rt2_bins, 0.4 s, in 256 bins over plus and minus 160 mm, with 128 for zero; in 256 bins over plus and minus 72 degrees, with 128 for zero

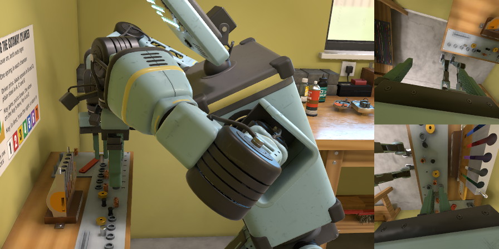R 416 -50 131, 0 0 -100, 99 17 0, 12. L 352 306 267, 1 0 -100, 0 -100 0, 110. Base. Camera 310 1020 608, -12 -93 -34, -99 11 4

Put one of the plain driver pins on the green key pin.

0 182 141 161 128 128 128 254 128 128 128 128 128 128 0 128 128 128
